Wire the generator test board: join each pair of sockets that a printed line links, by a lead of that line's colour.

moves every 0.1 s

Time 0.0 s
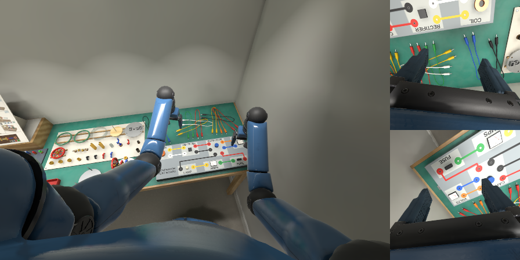C555 R562680356500600500401500515094e558645280 L467680387500600500401500515094e457637309

R500500500500500500460 L500500500500500500460
R500499495503500500460 L494502497499498500460
R501497486507500499460 L486506492498495499460
R501495477511500499500 L476511485498491499500
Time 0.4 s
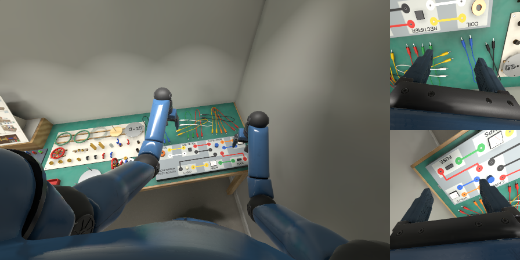C555 R562680352501600507401500515080e558647274 L463682385501600498400501510071e455638308

R501494470514500498460 L468514480497488499460
R501493466516500498460 L463516478496487498460
R501492464517500498460 L461517477496486498469
R502493464517500498500 L461518477496485499500
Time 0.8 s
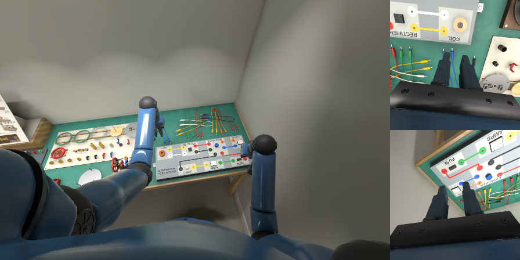C555 R563676338503595532401498515022e557654250 L447690376505600493401504489019e449642302

R503493465517500497500 L462518478495485499500
R502492465518500497500 L462518478495486499500
R502492465518499498500 L463517478496487500500
R502491464517500498500 L467515480497488500500
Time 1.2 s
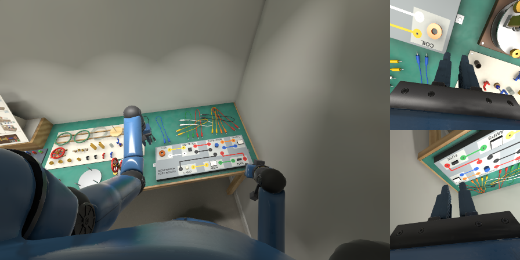C555 R564673322506583556401498514018e554651218 L430698366508599488405504468019e442645295

R502491464517500497500 L472513482497489500500
R501490465518500497500 L481508489498493501500
R500490465518500497500 L492503496499497501500
R500489466516501497500
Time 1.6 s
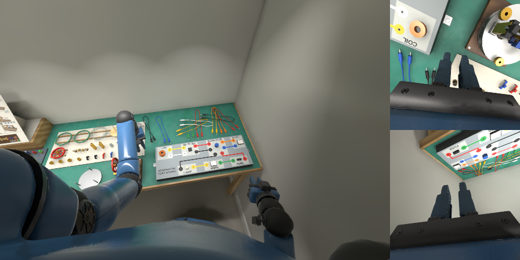C555 R565668306510565575401499514018e549636186 L424701362509599486409503459019e440646293

R500488468515501497500
R500488472514501497500
R499489476511501497500
R499492484507501498500 L500500500
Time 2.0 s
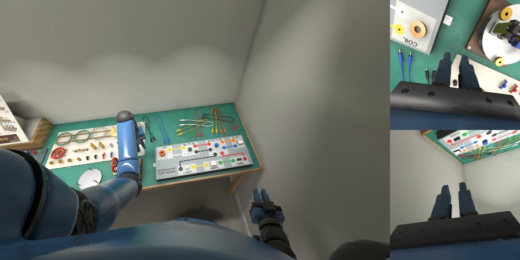C555 R564663294513550585401500515018e546617168 L424701362509599486409502459019e440646293

R500496493e495490494
R500500499501500500500e495498500
R500500501
R500500501
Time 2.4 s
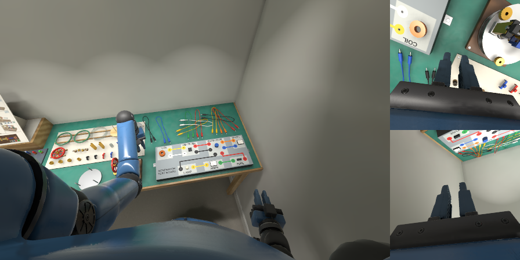C555 R564663293513549586401500515018e545614166 L424701362509599486409502459019e440646293

B501502496
B504506484
B509511469
B513515455
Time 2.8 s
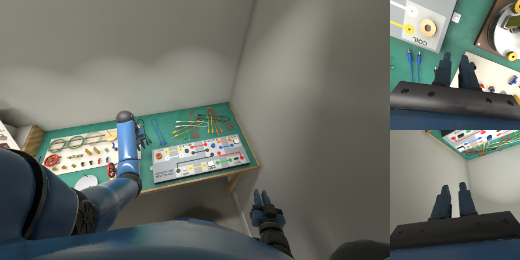C555 R564663294513548587401500515018e546615167 L424700363509599486409502459019e439646292

B517519444
B519523436
B521524431
B521524430
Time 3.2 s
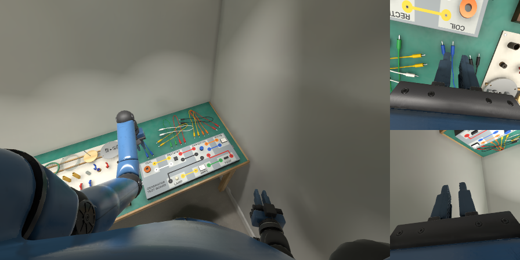C555 R565663293513549586401500515018e548614166 L424701362509599486409502459019e440646290

B520522433
B517520439
B514517448
B511514460
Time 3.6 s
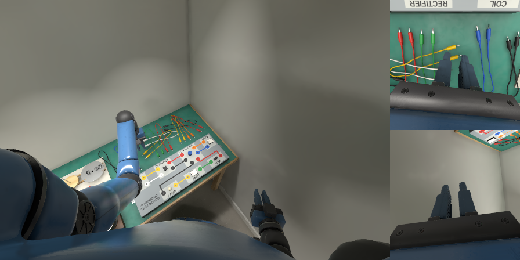C555 R564663293513549586401500515018e546614165 L424701362509599486409502459019e440646291

B507509475
B503504489
B501503491
B501509479
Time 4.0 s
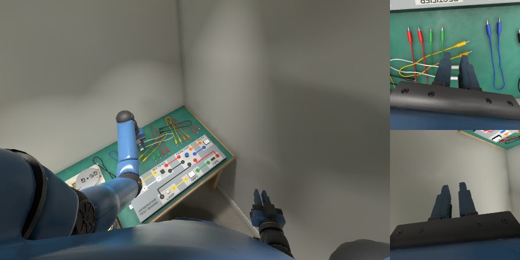C555 R564663293513549586401500515018e545615166 L424701362509599486409502459019e440646292

B503517463
B505523450
B507527441
B508531434
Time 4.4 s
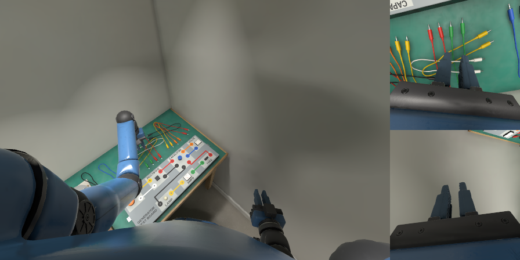C555 R564663294513549586401500515018e548615167 L424701362509599486409502459019e440646291

B508532430
B508531430
B507528435
B506524443
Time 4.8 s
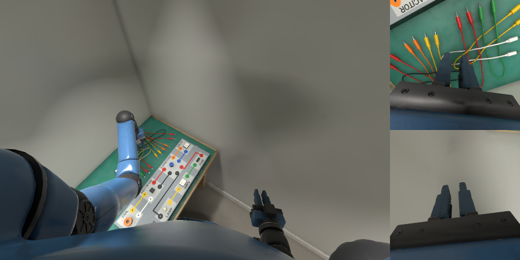C555 R565663293513549586401500515018e545614166 L424701362509599486409502459019e440646293

B505519454
B503514468
B501508483
hold
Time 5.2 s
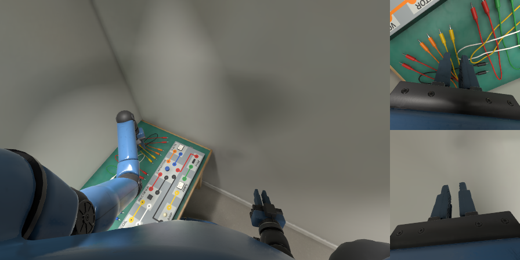C555 R565663293513549586401500515018e546614166 L424701362509599486409502459019e441646292

hold
hold
hold
hold
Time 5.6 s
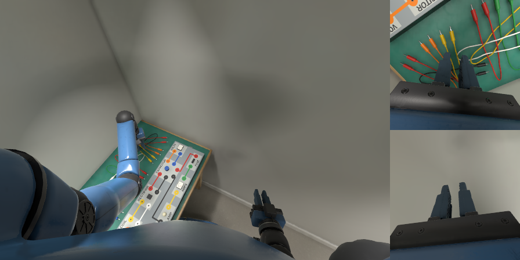C555 R564663294513549586401500515018e544615166 L424701362509599486409502459019e439646293

hold
L496505493498497498500
L493508483496494495500
L490512475494491493500
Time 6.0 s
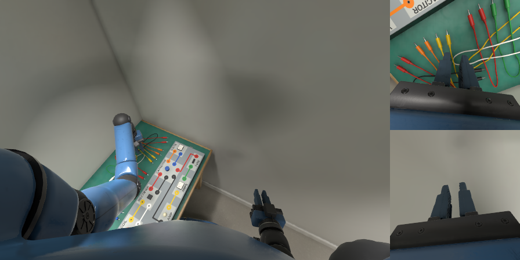C555 R564663293513549586401500515018e545614166 L422703357515597483411505454019e439647291

L489515470493488492500
L487516468492487492500
L486517467491487492500
L486518467491487492500
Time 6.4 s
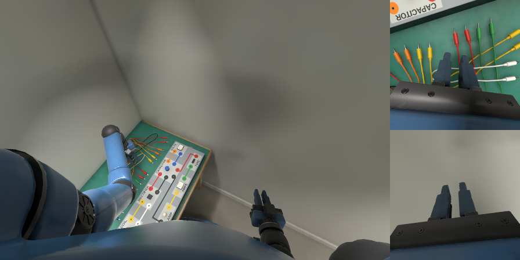C555 R564663293513549586401500515018e545614166 L416711343531592475423509436019e435648287

L486517467491487493500
L486517466490487494500
L487516467490487494500
L489515470491488495500
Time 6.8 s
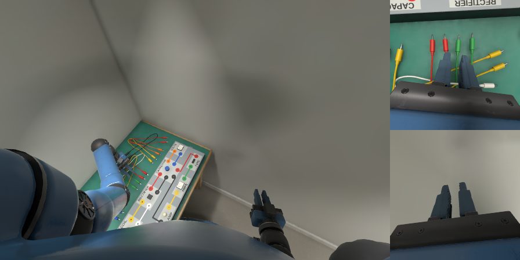C555 R564663293513549586401500515018e545614166 L410718328545584470439505421019e430648284

L490513474492490496500
L492510479493492497500
L494508484495494498500
L497504491497497499500
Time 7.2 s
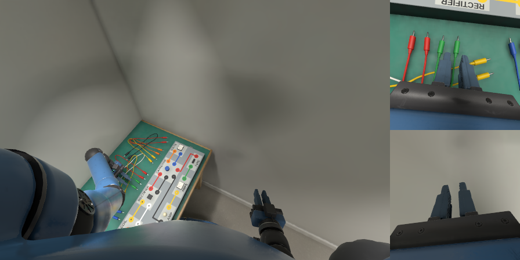C555 R564663293513549586401500515018e545614166 L407723319553579468448500414019e427647283

hold
hold
hold
L500500500
L501501499
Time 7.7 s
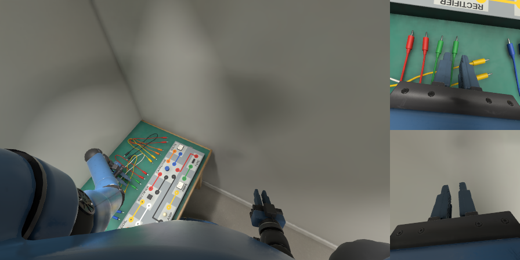C555 R564663293513549586401500515018e544614166 L407723319553579468448500414019e426647283

L507506496498500497500
L514511492496500494500
L514513492497501495500
L511511493499501497500
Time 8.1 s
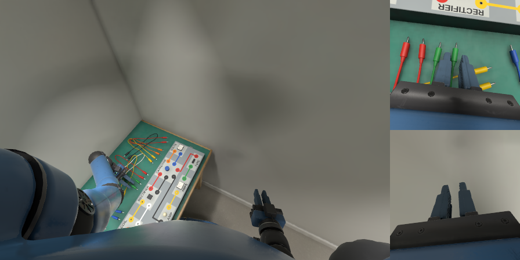C555 R564663293513549586401500515018e545614166 L412727317557574465448500415019e425646284

L508508495
L506505496
hold
hold
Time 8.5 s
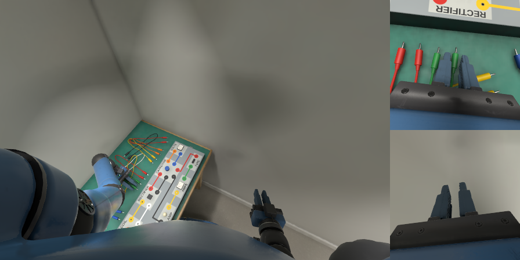C555 R564663293513549586401500515018e544614166 L414729315558573464447500415019e426647283

hold
L500501500499500500481
hold
hold
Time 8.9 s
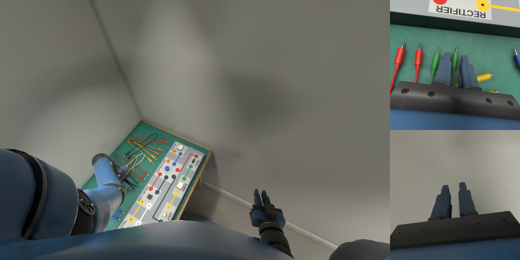C555 R564663293513549586401500515018e544614166 L414729315558573464447500415019e426647284

hold
hold
hold
hold
hold
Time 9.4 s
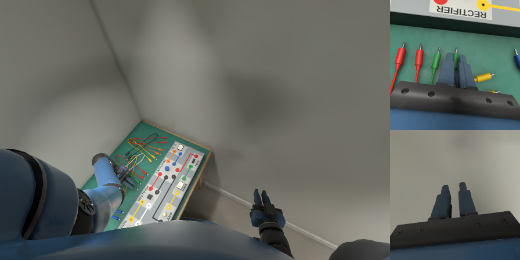C555 R564663293513549586401500515018e544614166 L414729315558573464447500415011e426647284

L490494505502499503500
L482487510503500505500
L484482510506501509500
L491481507509502513500
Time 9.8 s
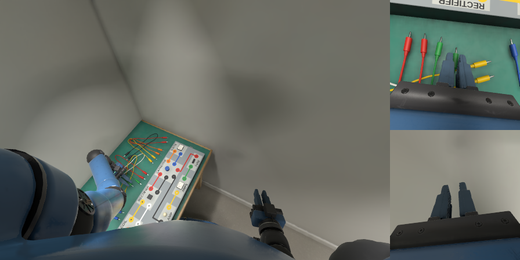C555 R564663293513549586401500515018e545614166 L409725318552579468447500415011e428648281

L497478503510503514500
L498474501510504515500
L499472501510505515500
L499470501510505515500
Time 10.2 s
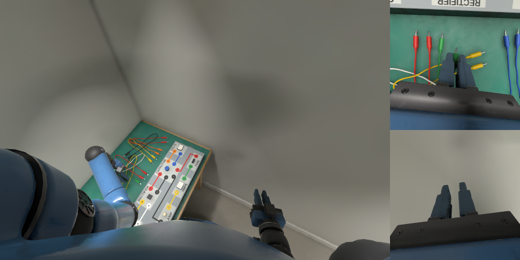C555 R564663293513549586401500515018e544614166 L407714320530593479442501418011e439653270

L498468501509504515500
L498466500508504516500
L499465499507505517500
L499465499506505517500
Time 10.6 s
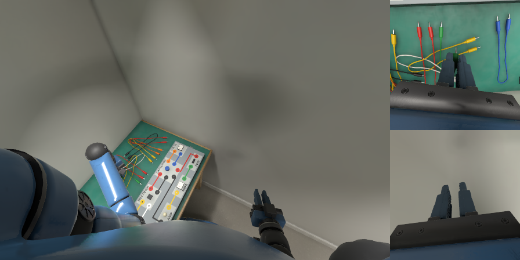C555 R564663293513549586401500515018e545614166 L406697320502600492437495423011e448654260

L499463499505504518500
L498462500505504518500
L498462500505504518500
L498462500504503518500
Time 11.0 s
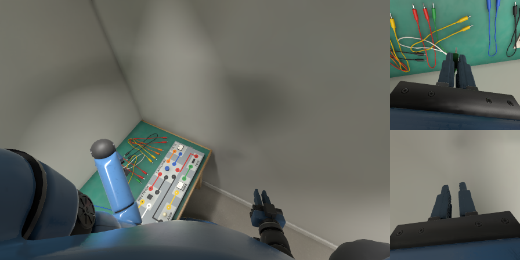C555 R564663293513549586401500515018e544614166 L406680319474597500436483426011e451654253

L498461501504502518500
L499461501504501518500
L499460502504500518500
L498460503505500518500
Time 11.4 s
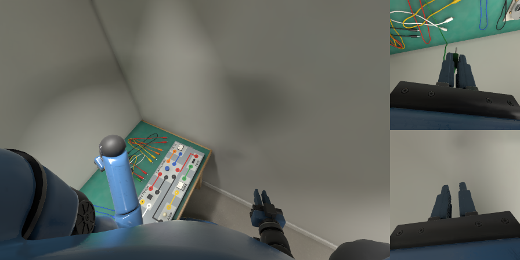C555 R564663293513549586401500515018e544614166 L405662320449586506441470425011e451654250

L498459504505500518500
L499457506506499518500
L500453512507499517500
L500451518508500516500
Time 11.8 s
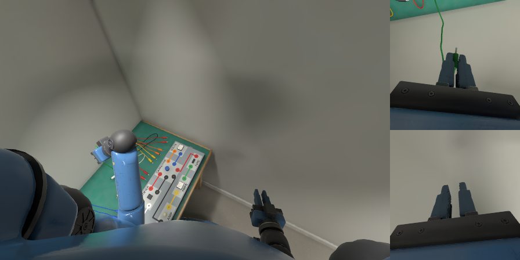C555 R564663293513549586401500515018e544614166 L405645323430571512449464422011e450654254

L501455529510503511500
L502463540512507506500
L501476547512511500500
L500487549510513495500
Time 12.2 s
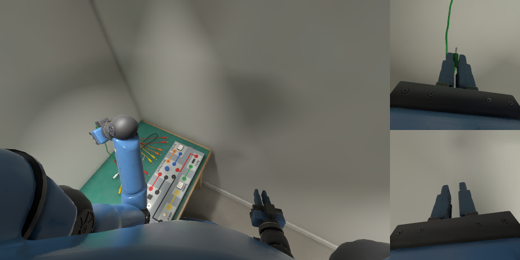C555 R564663293513549586401500515018e544614166 L405628342427561533443474422011e449653268

L501493545508514492500
L501496540507514489500
L501498532506513489500
L502498523505512490500
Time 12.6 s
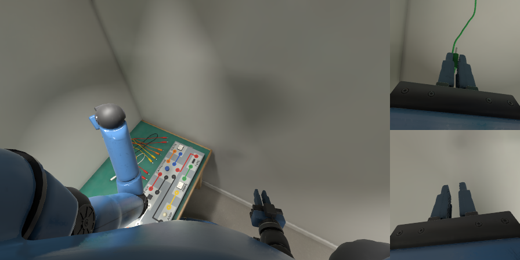C555 R564663293513549586401500515018e545614166 L406627358445566551426491433011e446651279

L503499515504510491500
L502499509504507493500
L501499504502504496500
hold
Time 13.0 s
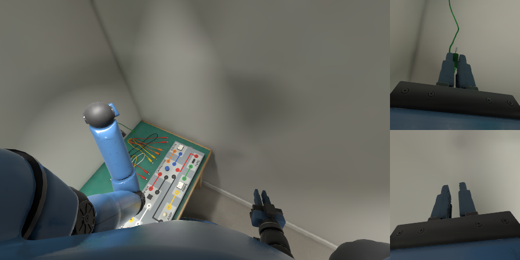C555 R564663293513549586401500515018e544614166 L406626362456568559420500440011e444651281

hold
hold
hold
hold
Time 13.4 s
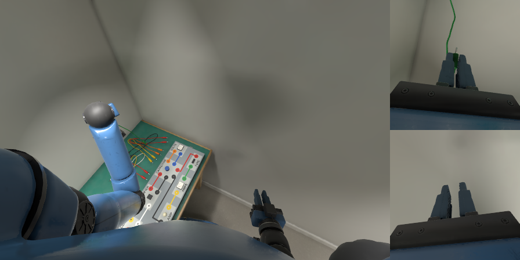C555 R564663293513549586401500515018e544614166 L406626362456568559420500440011e444651281

hold
L500500500
hold
hold
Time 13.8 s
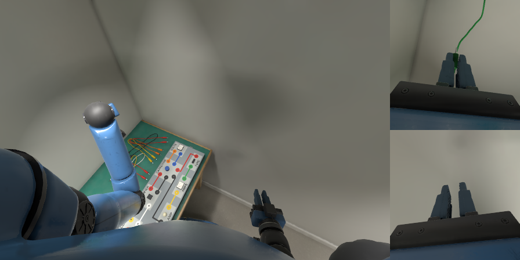C555 R564663293513549586401500515018e544614166 L406626362456568558420500440011e444651281

hold
hold
hold
hold
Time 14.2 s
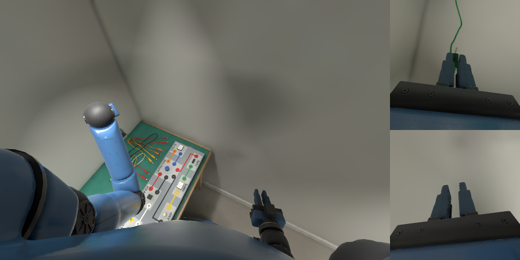C555 R564663293513549586401500515018e544614166 L406626362456568558420500440011e444651281

hold
hold
hold
hold
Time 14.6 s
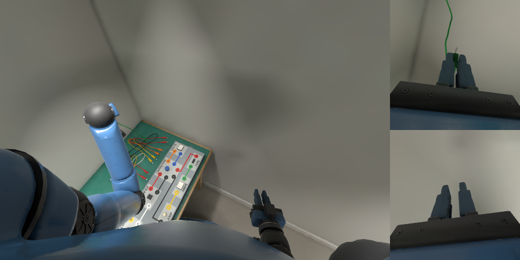C555 R564663293513549586401500515018e544614166 L406626362456568558420500440011e444651281

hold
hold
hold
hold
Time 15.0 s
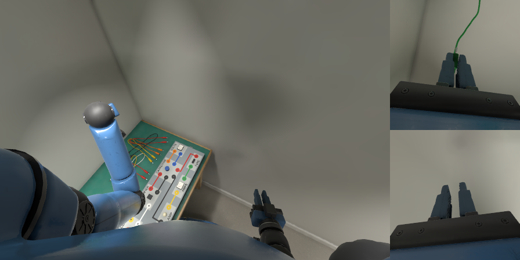C555 R564663293513549586401500515018e544614166 L406626362456568558420500440011e444651281

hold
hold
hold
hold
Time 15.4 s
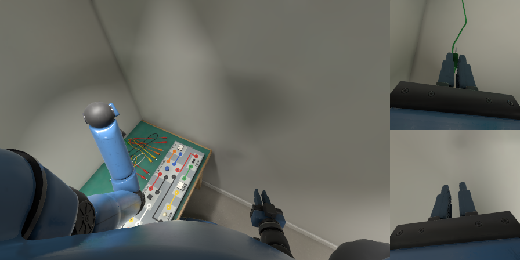C555 R564663293513549586401500515018e544614166 L406626362456568558420500440011e444651281

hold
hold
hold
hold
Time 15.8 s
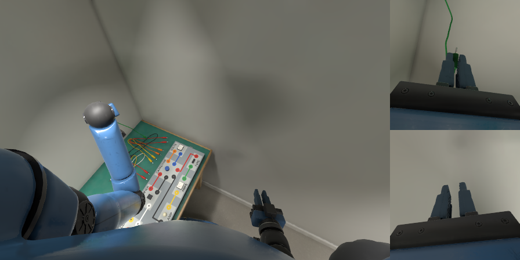C555 R564663293513549586401500515018e544614166 L406626362456568558420500440011e444651281

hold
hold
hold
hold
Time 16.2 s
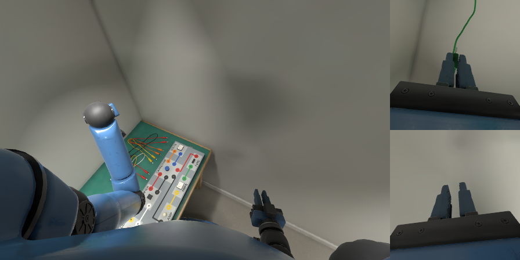C555 R564663293513549586401500515018e544614166 L406626362456568558420500440011e444651281

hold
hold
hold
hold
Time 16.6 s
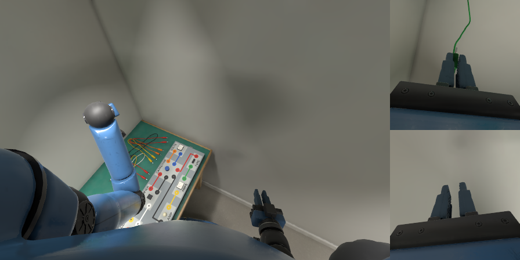C555 R564663293513549586401500515018e544614166 L406626362456568558420500440011e444651281

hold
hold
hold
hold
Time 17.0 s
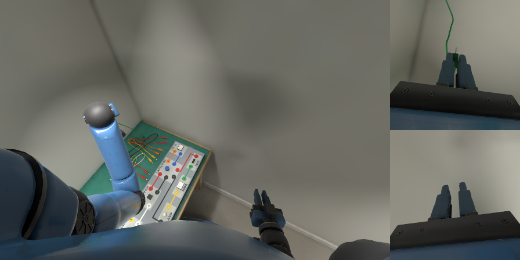C555 R564663293513549586401500515018e544614166 L406626362456568558420500440011e444651281

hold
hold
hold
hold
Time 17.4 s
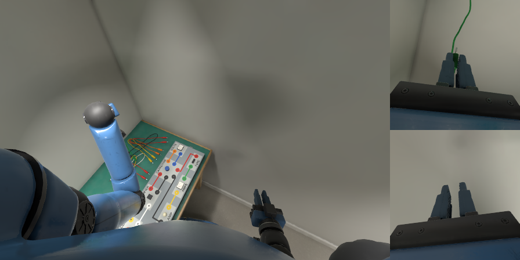C555 R564663293513549586401500515018e544614166 L406626362456568558420500440011e444651281

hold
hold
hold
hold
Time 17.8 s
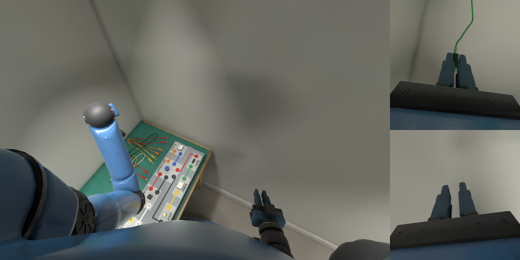C555 R564663293513549586401500515018e544614166 L406626362456568558420500440011e444651281

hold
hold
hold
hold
